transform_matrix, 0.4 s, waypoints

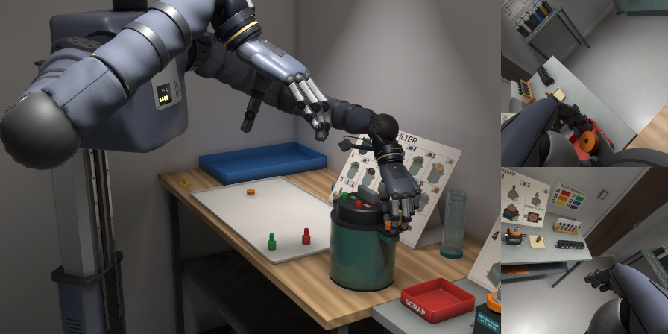R 448 -278 1362, 0 0 -100, 100 0 0, 96, tips 15 -12 123, 21 106 124, 4 106 125, -13 107 122, -28 104 102. L 585 172 1037, -1 1 -100, -52 85 1, 33, tips 15 -23 124, 24 -71 126, 6 -71 125, -10 -40 66, -21 -39 59. Base. Camera 667 -1116 1578, -29 91 -31, 95 31 -1
right matrix: 0.000 1.000 0.000 0.448 1.000 0.000 0.001 -0.278 0.001 0.000 -1.000 1.362; gripper: 0.096; thumb: 0.015 -0.012 0.123; index: 0.021 0.106 0.124; middle: 0.004 0.106 0.125; ring: -0.013 0.107 0.122; little: -0.028 0.104 0.102
left matrix: -0.853 -0.522 -0.005 0.585 -0.522 0.853 0.007 0.172 0.001 0.008 -1.000 1.037; gripper: 0.033; thumb: 0.015 -0.023 0.124; index: 0.024 -0.071 0.126; middle: 0.006 -0.071 0.125; ring: -0.010 -0.040 0.066; little: -0.021 -0.039 0.059
base: 0.000 0.000 0.000

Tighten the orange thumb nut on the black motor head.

right matrix: 0.000 1.000 0.000 0.448 1.000 0.000 0.000 -0.278 0.000 0.000 -1.000 1.361
left matrix: -0.271 -0.962 -0.005 0.585 -0.962 0.271 0.002 0.170 -0.001 0.006 -1.000 1.036; thumb: 0.014 -0.024 0.124
